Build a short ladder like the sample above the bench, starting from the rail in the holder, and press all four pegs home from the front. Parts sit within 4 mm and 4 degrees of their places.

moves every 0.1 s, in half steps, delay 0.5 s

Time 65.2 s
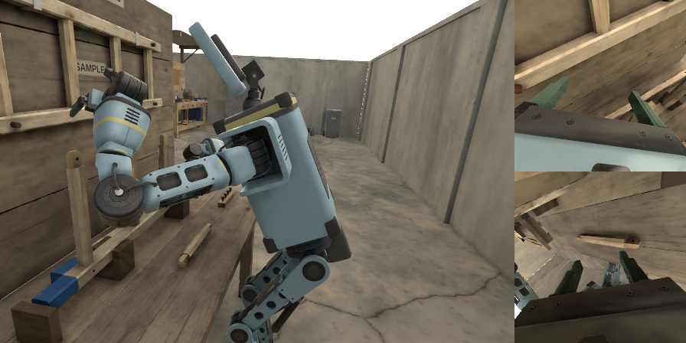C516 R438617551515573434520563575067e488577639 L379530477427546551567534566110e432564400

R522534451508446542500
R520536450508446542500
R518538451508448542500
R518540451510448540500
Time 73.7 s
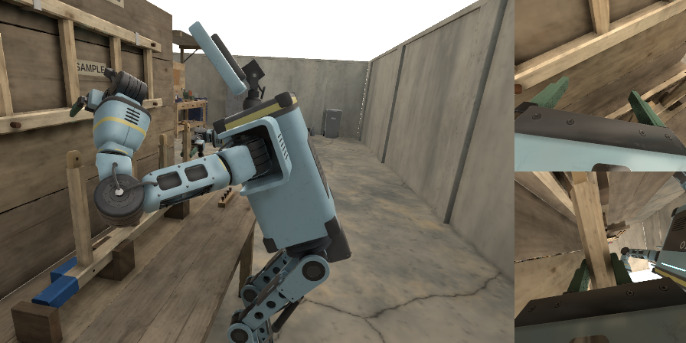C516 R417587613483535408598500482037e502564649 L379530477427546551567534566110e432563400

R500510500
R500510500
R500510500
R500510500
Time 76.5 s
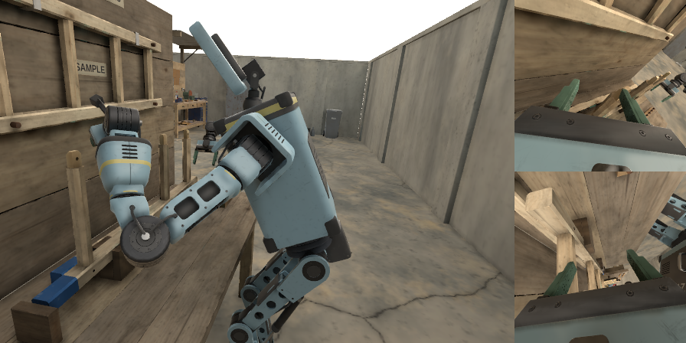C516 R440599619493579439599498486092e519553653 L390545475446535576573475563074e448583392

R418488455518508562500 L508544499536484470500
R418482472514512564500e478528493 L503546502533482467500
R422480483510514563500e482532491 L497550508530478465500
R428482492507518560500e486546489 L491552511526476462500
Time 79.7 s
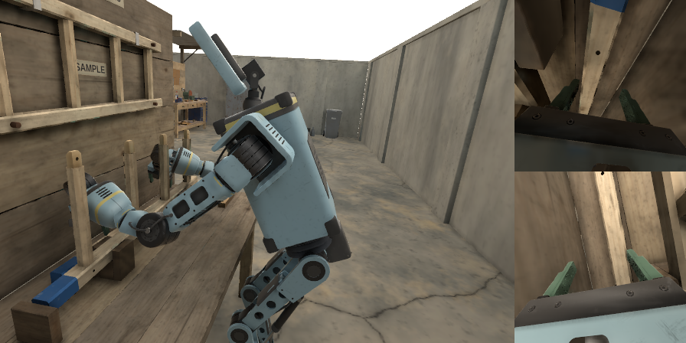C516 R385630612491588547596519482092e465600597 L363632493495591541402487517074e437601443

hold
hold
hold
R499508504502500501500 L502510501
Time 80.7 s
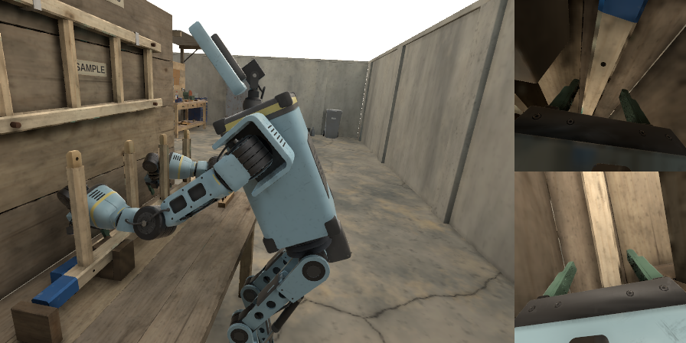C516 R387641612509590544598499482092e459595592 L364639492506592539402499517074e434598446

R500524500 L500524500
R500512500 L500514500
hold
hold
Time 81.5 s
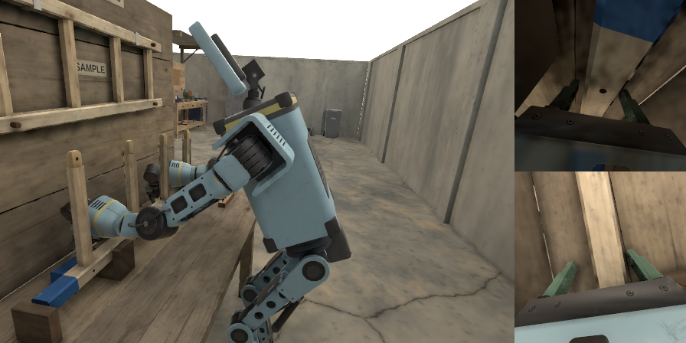C516 R387654612509589544598499482092e459597589 L365652493506592539402499517074e435599448

R500500500500500500460 L500500500500500500460
R497498500500500503460 L500500500500500500460
R497498500500500503460 L500500500500500500490
R497498500500500503490 L500498500500500500490
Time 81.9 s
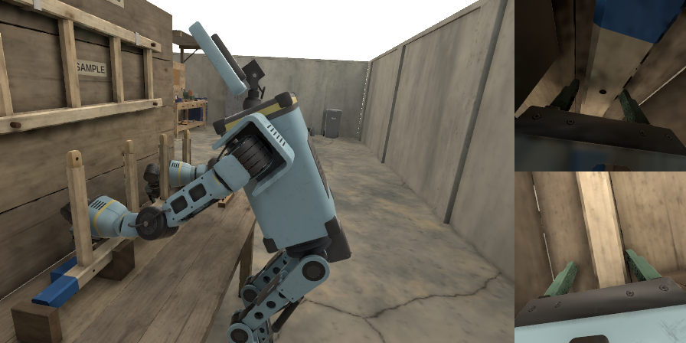C516 R387654612509589544598499482083e459597589 L365652493506592539402499517066e435599448

R497492500501500506490 L500492500500500503490
R494482501501500508490 L497482500501500508500
R493466502502500517500 L493466502503502515500
R492452501503502522500 L489450501504502521500
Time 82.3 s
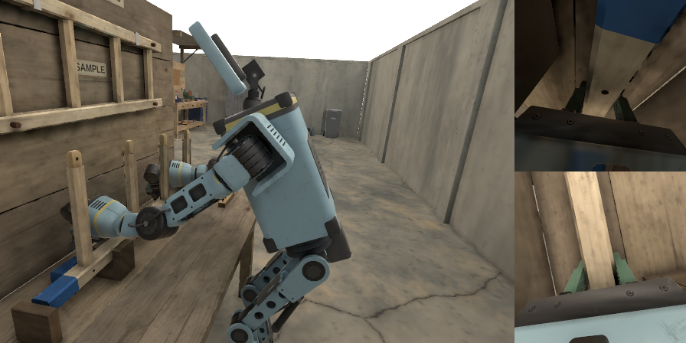C516 R388654612509589544598499482044e459597589 L365652493506592539402499517045e435599448

R490436500504502528500e531520532 L489436501504502528500e523524480
R490426500504502534500 L489426501506502532500e523524480
R490422500505502536500 L489420501506502535500
R489420501505502536500 L486416502506502535500
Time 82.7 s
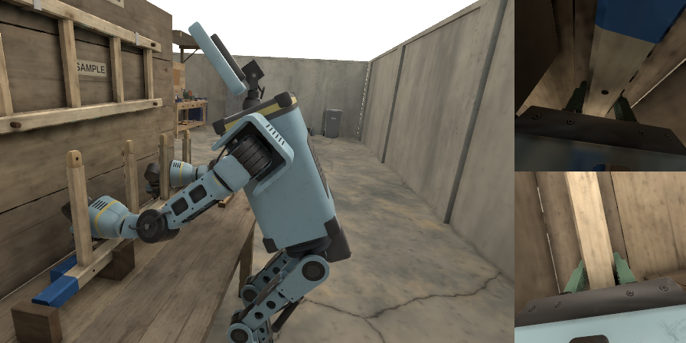C516 R387652612505589545598503482044e460598590 L364650493502592539402495517045e436600446

R490418500505502536500 L489414501508502536500
R493412502505500539500 L492410501506502538500
R497406500507502540500 L494402501507502540500
R497402500507500540500e519504522 L498398499507502540500
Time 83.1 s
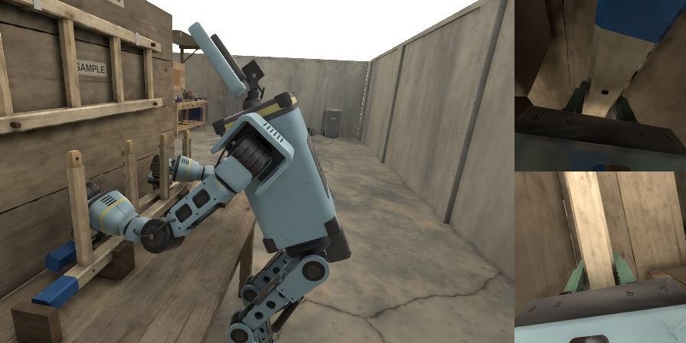C516 R385641613489587547596522482044e467603596 L362638493485590541404476517045e441605442

R498402499505500539500e516500522 L501396498508502539500
R501398498506500538500e509498517 L501394498506502538500
R505398496504502534500e503496512 L505394496507502533500
R508400493504500528500e496492509 L509396492507502528500
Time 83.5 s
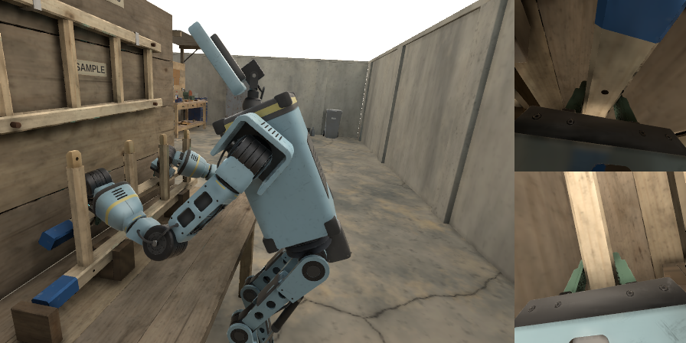C516 R382621613463577552584551483044e472606600 L359617494459579546417447516045e444607437

R512400491503500525500e488486506 L513396490505502524500
R513398490503500522500e481482505 L514398488504502521500
R516396489503500520500e476478505 L514396488505502519500
R516398489503500520500e473474502 L516398489504502518500
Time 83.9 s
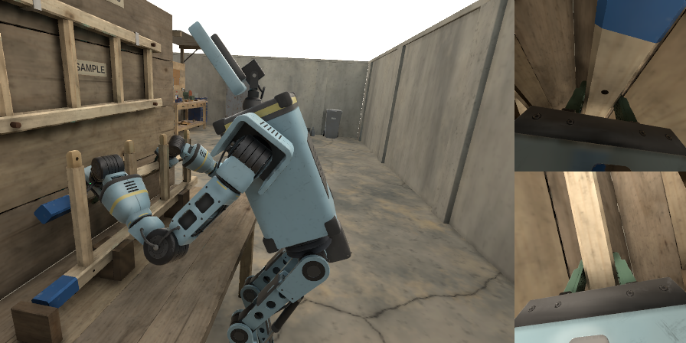C516 R382601613444562555566573486044e476606604 L359595493439562549435425514045e446608433

R514398488503500520500e472470501 L517394488504502518500
R514398488503500520500e469468501 L517398488504502518500
R514398488503500520500e467466500 L515398487505502519500
R517406485503500520500e468468496 L518404483505502519500
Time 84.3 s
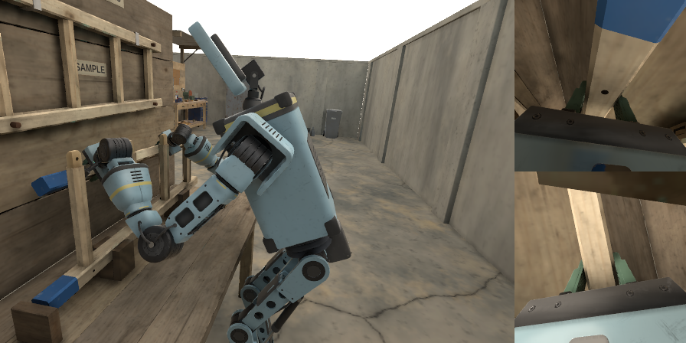C516 R384579610434549557553584488044e473603605 L362574491429550551449415512045e443605431

R519418475503500520500e473474489 L522414471504502521500
R523434460504500521500e478484486 L526432459504502521500
R527456445503500522500e486498479 L530454445504502521500
R531476433503500522500e493512470 L534472430504502521500
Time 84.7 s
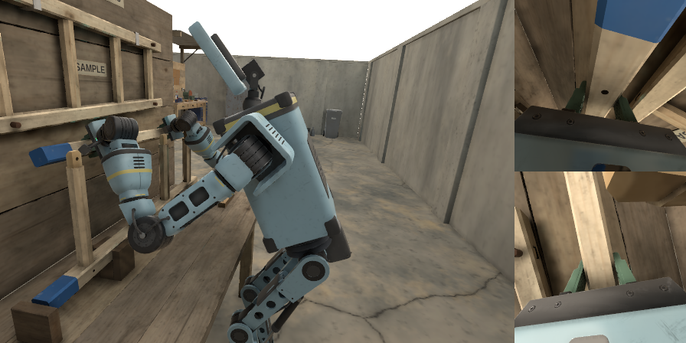C516 R388558608428538558540591490044e467597605 L366552489423538552461408510045e437598431

R534486423503498522500e498532440 L537484422504500521500e545536454
R535492418503498522500e504550412 L538490418504500521500
R535498418504498521500e514554403 L536496417504500521500
R533500424503498520500e522550409 L532500422505498519500
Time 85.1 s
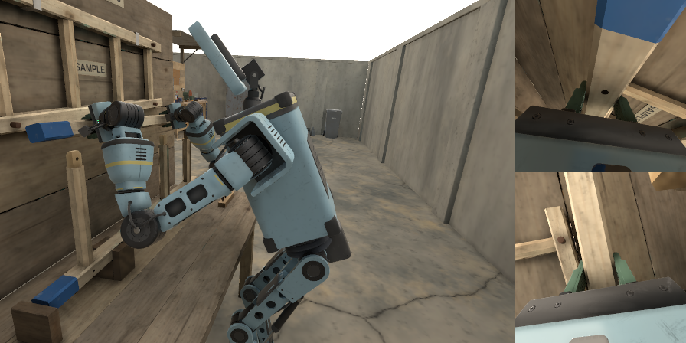C516 R392542601424526560526596492044e461591603 L370536482419525553476403508045e433593428

R527506435503498515500e530546415 L527506432503498515500
R520512445501498511500e534542423 L519510442503498510500
R513514457e528528451 L511514453
R506516469e519518479 L506518466503496502500
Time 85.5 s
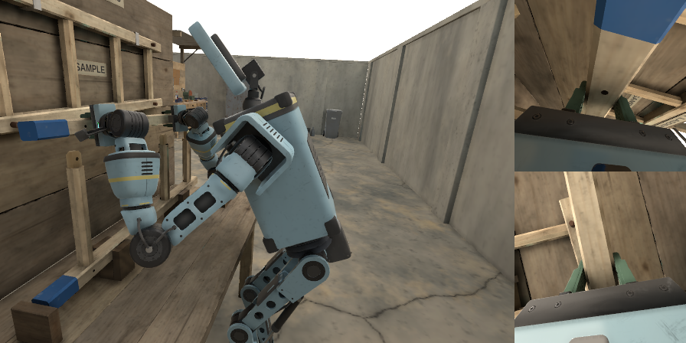C516 R399540585421512560510599494044e460597591 L378533465417511555491401506045e442599418

R503512482502498501500 L501514478
R500510490 L500508487
L499504492
L498502496
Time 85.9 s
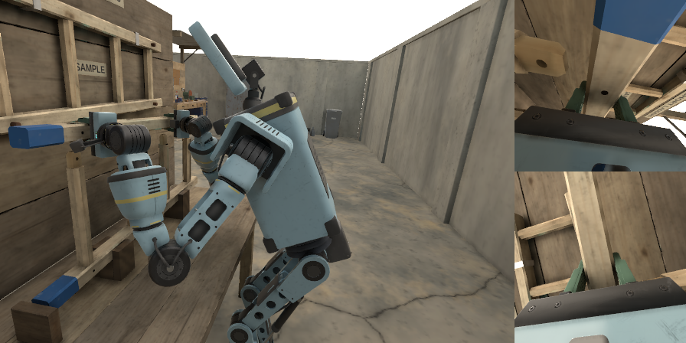C516 R404541571421503561500600496044e465606572 L384534452417502556501400505045e454606410

hold
R502500501
hold
hold
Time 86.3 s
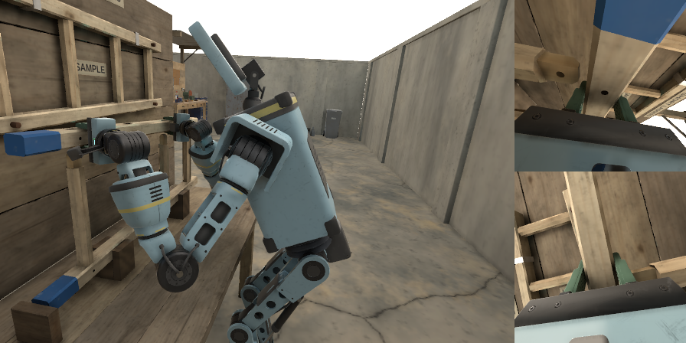C516 R405544567421502561500600496044e468609568 L384537448417501555502400504045e459608409

R500500500500498500510
R499504502501498498503 L497502498501498498500
R499506502 L497506498
R499506502 L498508499
R500508500 L500508500501498498500
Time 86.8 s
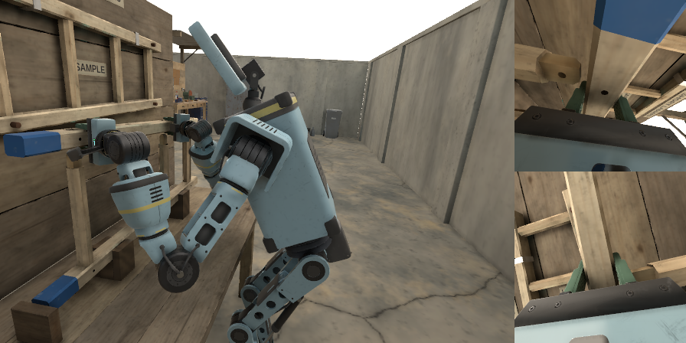C516 R405544567421502561500600496044e468609568 L384537448417501555502400504045e459608409

R502508501501500498500 L500510500
R502508501 L500510500
R500510500500500500500 L501510498
R500510500 L501510498
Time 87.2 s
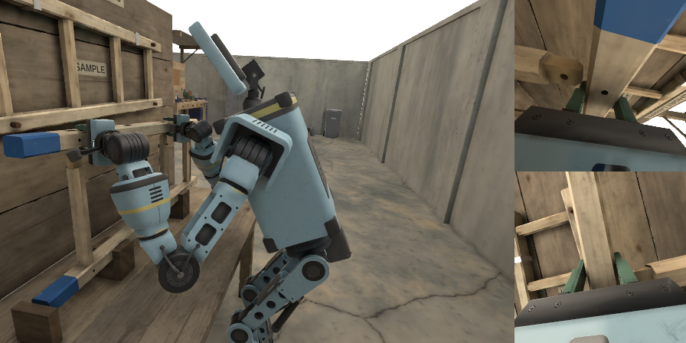C516 R405545567420503560500600496048e468609568 L384538448417502555501400505045e459609409

R502510501 L501510498
R502510501 L500510500
R500510503 L498508499
R502508504 L500508497
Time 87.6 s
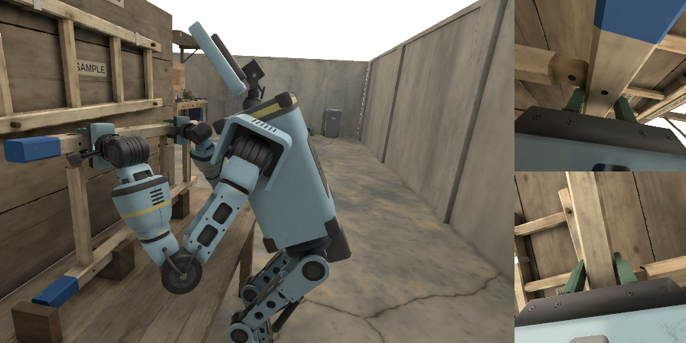C516 R405547567420503560501600496048e470611569 L384541448417502555500400505045e461610409

R502508504 L500508497
R501510506 L501508498
R501510506e505504514 L501508498
R502510504 L501508498
